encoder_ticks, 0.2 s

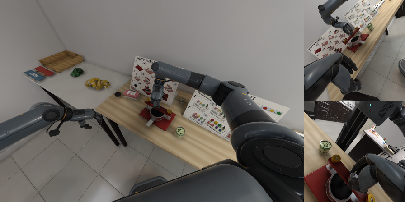R joints 59 49 -56 82 111 -99 -102, 532 -176 131, 0 0 -100, -82 57 0, 22, tips 17 27 123, 25 65 125, 6 65 124, -13 40 63. L joints 33 84 -47 122 101 -45 -35, 485 215 133, 1 -2 -100, -34 94 -2, 34, tips 17 -22 124, 26 -72 125, 6 -72 124, -13 -40 66. Torso joints 791. Base. Camera 126 -21 644, 65 -18 -74, -27 -96 0
2721,2611,1410,2980,3313,922,883,22,17,27,123,25,65,125,6,65,124,-13,40,63,2427,3006,1519,3438,3194,1536,1654,34,17,-22,124,26,-72,125,6,-72,124,-13,-40,66,791,0,0,2048

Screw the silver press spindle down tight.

2693,2643,1431,3016,3322,983,971,7,19,40,120,24,57,123,6,59,123,-13,40,60,2427,3006,1518,3439,3192,1536,1656,34,17,-21,124,26,-72,125,6,-72,125,-13,-40,66,791,0,0,2048
